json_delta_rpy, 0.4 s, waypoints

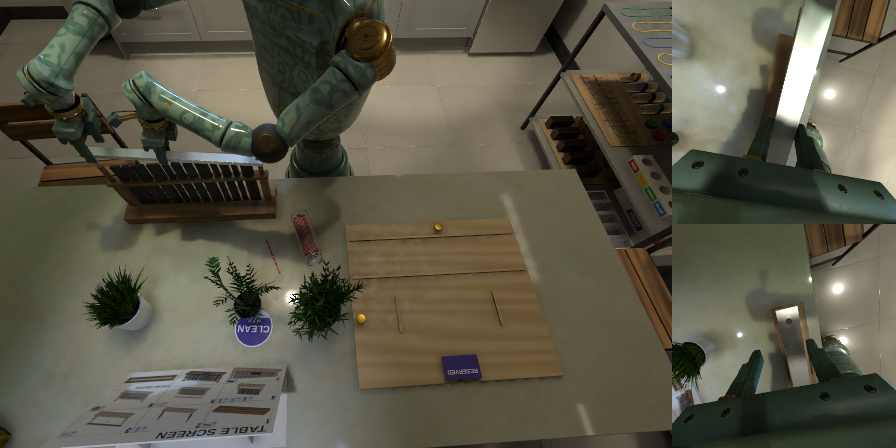R 630 -173 320, 10 -7 -99, -67 -74 -1, 60. L 507 -76 274, 17 -13 -98, -66 -75 -1, 30. Base. Camera 623 680 1013, -35 -32 -88, -70 71 2

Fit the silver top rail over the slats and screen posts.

{"right": {"position": {"x": -0.5, "y": -0.3, "z": 0.3}}, "left": {"position": {"x": -0.7, "y": -1.1, "z": -1.1}, "rotation": {"roll": 0.5, "pitch": 1.2, "yaw": 1.3}, "grip": 0.01}}
